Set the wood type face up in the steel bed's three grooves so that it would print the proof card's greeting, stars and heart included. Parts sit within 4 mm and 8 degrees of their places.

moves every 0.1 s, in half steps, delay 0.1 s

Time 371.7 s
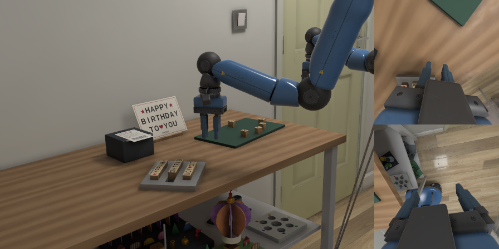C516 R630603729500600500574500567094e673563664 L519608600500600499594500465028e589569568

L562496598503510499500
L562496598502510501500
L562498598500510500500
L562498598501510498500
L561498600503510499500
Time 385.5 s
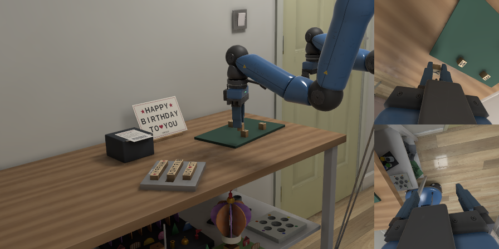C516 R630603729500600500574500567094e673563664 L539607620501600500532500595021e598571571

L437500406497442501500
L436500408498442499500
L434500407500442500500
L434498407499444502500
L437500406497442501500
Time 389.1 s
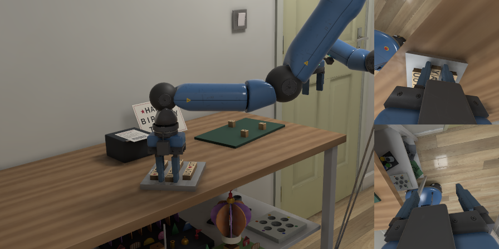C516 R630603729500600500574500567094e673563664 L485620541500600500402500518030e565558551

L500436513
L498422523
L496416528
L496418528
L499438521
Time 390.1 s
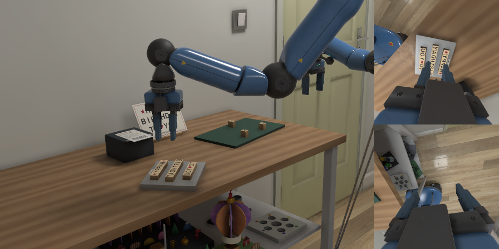C516 R630603729500600500574500567094e673563664 L485593549500600500402500518030e562556553

hold
hold
hold
hold
hold
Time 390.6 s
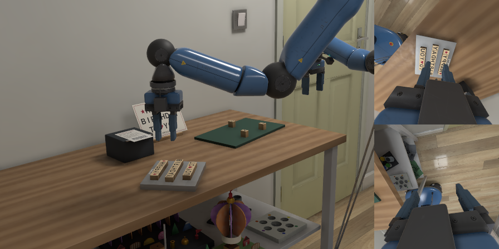C516 R630603729500600500574500567094e673563664 L485593549500600500402500518030e562556553

hold
hold
hold
hold
hold
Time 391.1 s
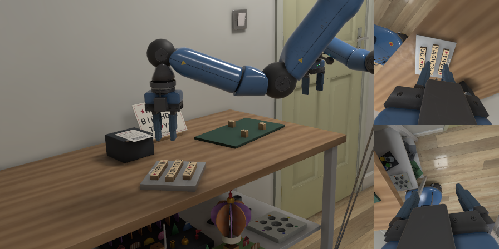C516 R630603729500600500574500567094e673563664 L485593549500600500402500518030e562556553

done
